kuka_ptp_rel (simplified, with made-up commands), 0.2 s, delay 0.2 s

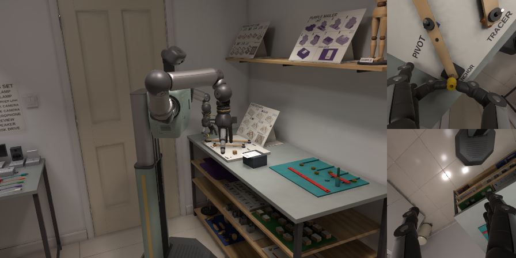R joints 162 60 -142 129 -85 33 55, 379 -346 351, 0 -1 -100, 0 100 -1, 126, tips 0 -75 145, 23 74 147, 0 74 147, -23 74 147. L joints 80 121 -107 96 -62 1 123, 136 699 67, 2 3 -100, -53 -85 -3, 11, tips 0 15 128, 23 -79 145, 0 -13 130, -23 -78 145. Torso joints 769. Base. Camera 520 -1660 800, -20 94 -27, 98 19 -5

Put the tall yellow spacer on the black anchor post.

R: PTP_REL {A1 -0.11, A2 -0.12, A3 0.04, A4 -0.07, A5 0.09, A6 0.01, A7 0.05}
L: PTP_REL {A1 0.08, A2 -0.25, A3 -0.51, A4 -0.25, A5 0.41, A6 0.00, A7 -0.01}
L: GRIP(0.0)
